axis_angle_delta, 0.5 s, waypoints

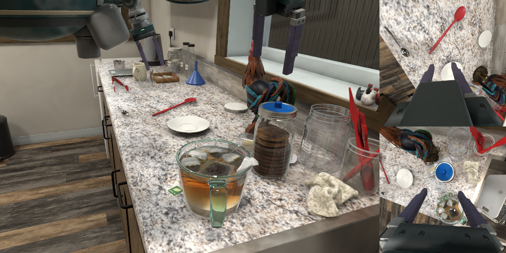R 447 -193 299, 19 26 -95, 17 -96 -23, 80. L 323 333 201, 29 -6 -95, 94 -18 30, 44. Camera 96 -673 390, 32 86 -39, 94 -34 1

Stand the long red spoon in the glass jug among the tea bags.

right position: 0.0 0.0 0.0
left position: 2.5 1.9 -9.1; rotation: 0.61 -0.04 -0.79 35.2
